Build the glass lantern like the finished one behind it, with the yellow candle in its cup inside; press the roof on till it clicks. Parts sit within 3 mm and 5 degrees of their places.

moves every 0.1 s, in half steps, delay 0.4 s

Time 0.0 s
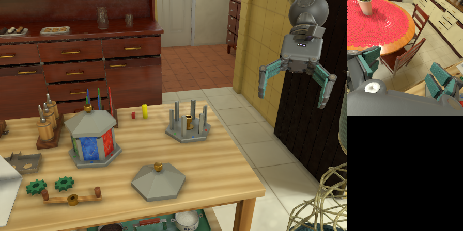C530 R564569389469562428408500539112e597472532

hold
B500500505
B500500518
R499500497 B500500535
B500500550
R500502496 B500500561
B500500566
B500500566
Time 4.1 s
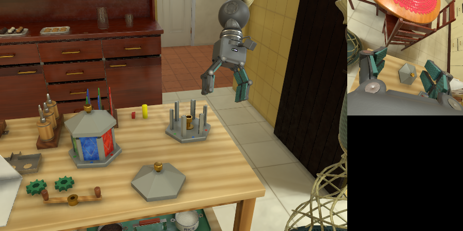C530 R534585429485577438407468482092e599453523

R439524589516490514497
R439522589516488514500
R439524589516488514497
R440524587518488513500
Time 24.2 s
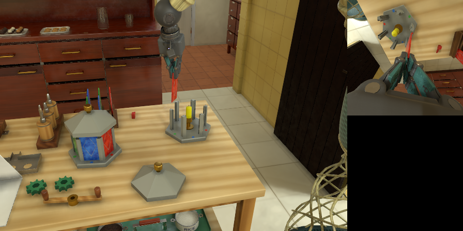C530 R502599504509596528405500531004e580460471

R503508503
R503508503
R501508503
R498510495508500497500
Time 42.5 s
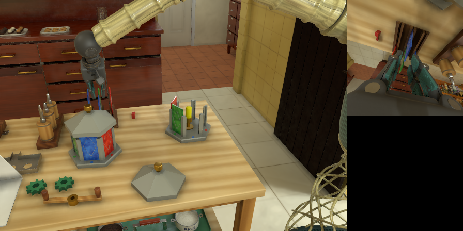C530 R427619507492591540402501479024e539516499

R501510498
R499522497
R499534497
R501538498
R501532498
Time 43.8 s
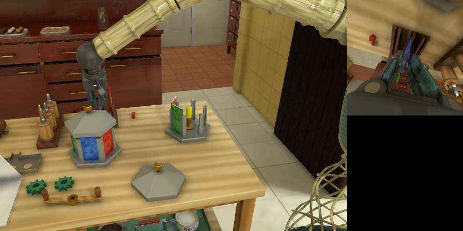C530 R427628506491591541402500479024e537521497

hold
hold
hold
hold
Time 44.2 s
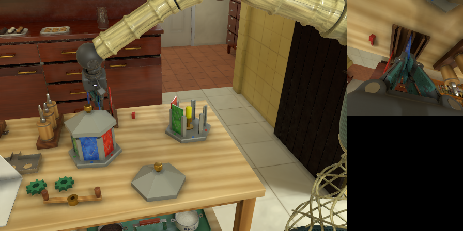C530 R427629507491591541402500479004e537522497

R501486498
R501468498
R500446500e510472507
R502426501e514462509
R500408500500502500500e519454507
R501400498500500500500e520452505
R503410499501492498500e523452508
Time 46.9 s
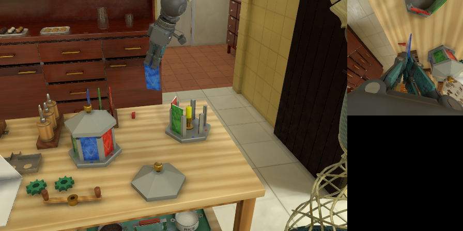C530 R483591509464592514467501406003e590466541

R565508503499466497500
R539514502499468497500
R522518501499474497500
R509518500499484497500
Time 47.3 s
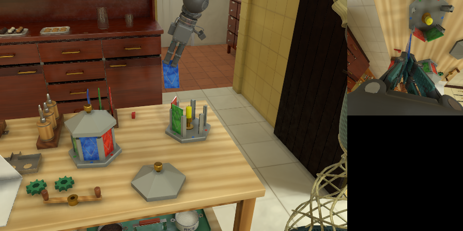C530 R501590510463593503494501400003e606466557

R503518499499492497500
R499510497
hold
hold
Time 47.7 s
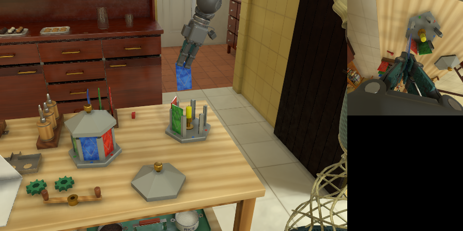C530 R511592510464593495516501401003e614472570

hold
R500500500
hold
hold
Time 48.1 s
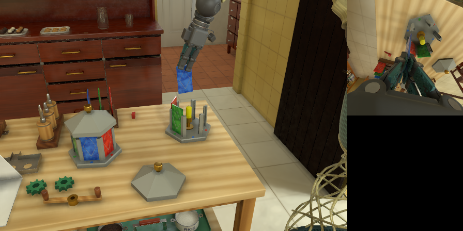C530 R511595510466594492521500402003e613474571

hold
R497506497502500496500
R494514495503500495500e478510496
R489524495502500492500e471512496
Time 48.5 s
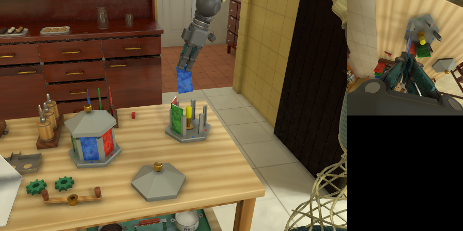C530 R511595511466594492521500402003e613474571

R493532497501500494500e468512492
R496528498e476508491
R499520497e485504493
R501512498e491504496
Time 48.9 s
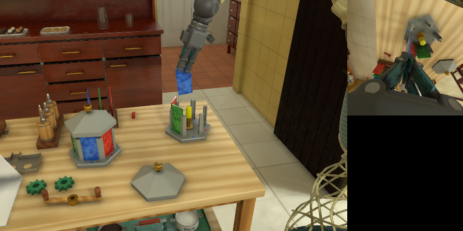C530 R510597510468595493521500402003e610475571

R500512500
R498510499
R496508498
R496508498
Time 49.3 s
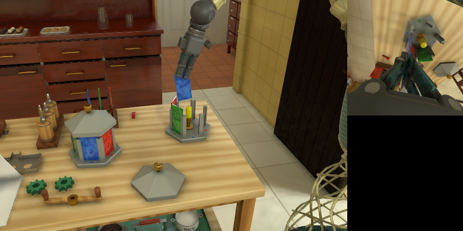C530 R509603510470595494521500402003e605477569

R498510499
R504510502499500511500
R512508503497500516500
R509502500497500512500
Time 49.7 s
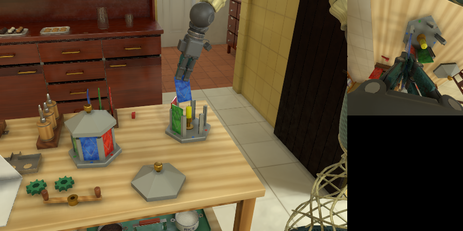C530 R509605510471596494521500402003e603477568

hold
hold
R500500500
hold
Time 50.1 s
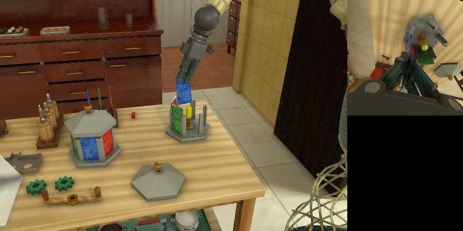C530 R511607510465593492521500402004e604476568

hold
R504504502500500504500
R508514502498500508500
R510528502498500510500e494500495
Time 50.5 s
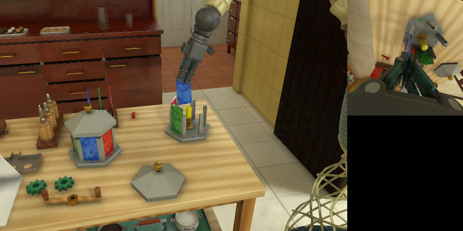C530 R511607510465593492521500402003e604475567

R508542502498500508500
R506556501497500505500
R503560499
R500550500
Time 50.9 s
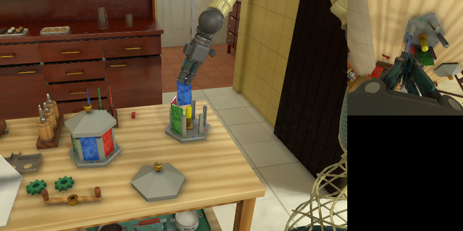C530 R512609511462592492521500402004e605474566

R500536500
R501524498
R501516498
hold
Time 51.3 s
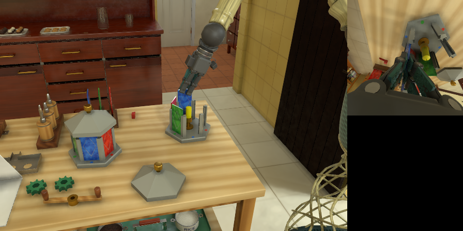C530 R513621511458590490521499402003e599479567

hold
R501502498500500500518
hold
R500502500
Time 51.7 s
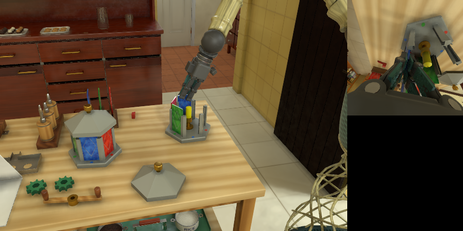C530 R513626511458590490521499402004e596485570

hold
hold
hold
R500486500
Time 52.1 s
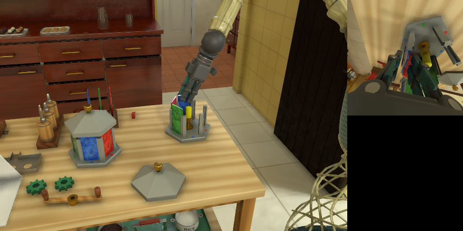C530 R513627511458590490521499402024e596486571

R500470500500502500500
R498450499500510500500
R494438499501518498500
R478440501501526498500
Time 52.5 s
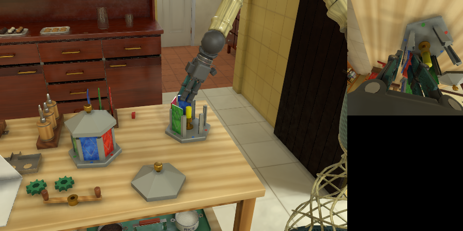C530 R513626511458590490521499402024e596486571

R459450503502534501500
R438468506502536501500e472486461
R421480508500536500500e455498459
R410492509500536500500e440508453
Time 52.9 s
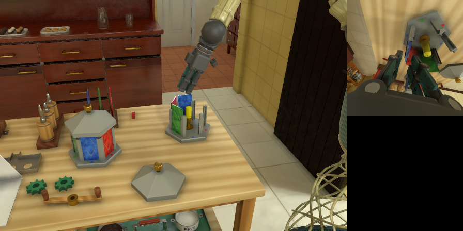C530 R512615511458590494512499401024e600478567

R404500508500538500500e434514447
R403504510502538501500e431520448
R404504508501536503500e433524449
R405504509501536503500e435528450
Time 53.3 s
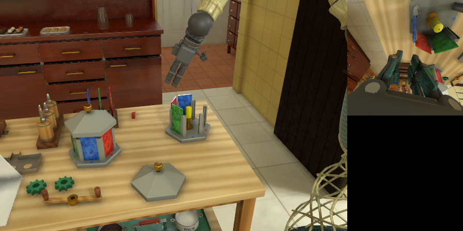C530 R498609513458591506485499401024e595474558

R405504509501536503500e435532450
R405502511501536503500e435536450
R405502511502536501500e436542448
R406504512502536501500e438550449
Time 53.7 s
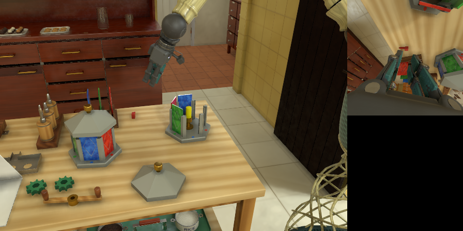C530 R477610515462591517458499409024e581478547

R405504509501536503500e438556449
R405504509501536503500e438562449
R405504509501536503500e437570446
R404504508501536503500e436580444
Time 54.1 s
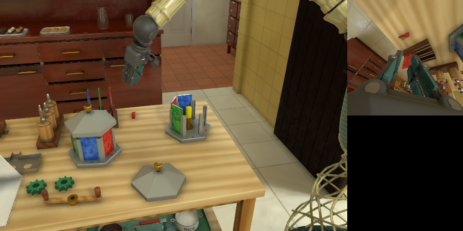C530 R456611517468591527435500424024e566487537

R403504510502534501500e436594442
R409508511502530501500e441602442
R417514508501528503500e446610440
R435516507503528503500e453608441
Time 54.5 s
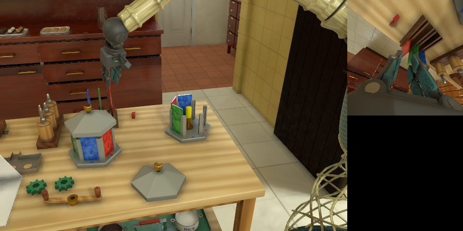C530 R435612519477591535417500445024e553501526

R455520506504528502500
R475522502504522502500
R490524502501512503500
R498516504501504503500
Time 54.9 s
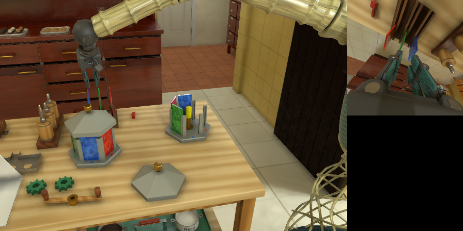C530 R416614522486591539406500466024e539523514

hold
hold
hold
hold
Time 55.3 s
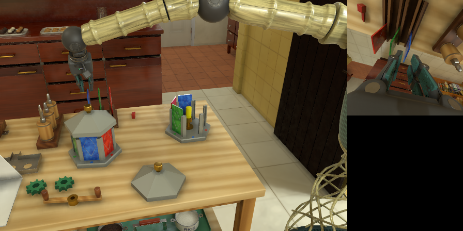C530 R412619522491591541402500479024e534540505

R502500501
R502508501
R501520503
R498532504
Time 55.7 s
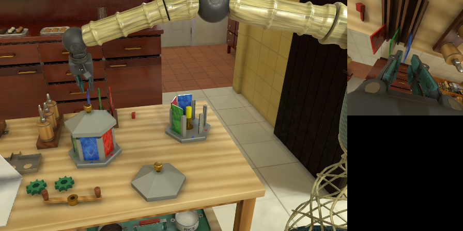C530 R412619522491591541402500479024e534540505

R499536502
R500528500
R501518498
R501508498
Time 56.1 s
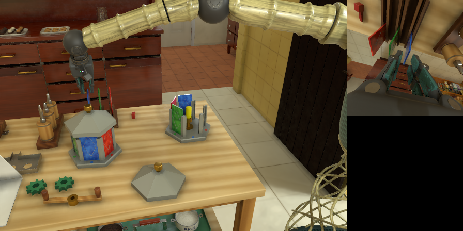C530 R412622523491591541402500479024e534541505

hold
hold
R500498500500500500476
hold
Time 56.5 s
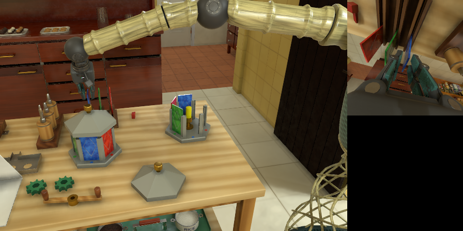C530 R412628523491591541402500479024e533546504

hold
hold
hold
hold
